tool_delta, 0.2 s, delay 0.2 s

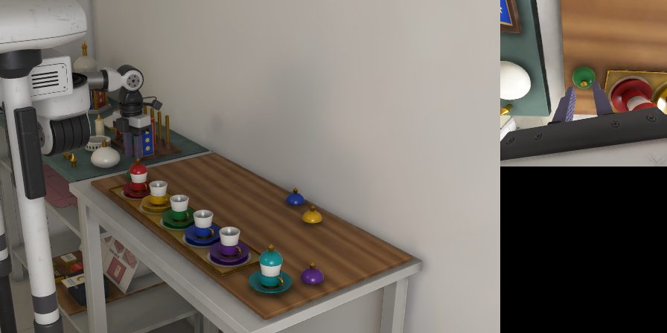R -330 710 1890, 0 100 0, 78 0 -62, 30. Base. Camera 1555, 0 37 93, 100 -1 0

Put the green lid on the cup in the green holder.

R500501515500500500500 B500500500
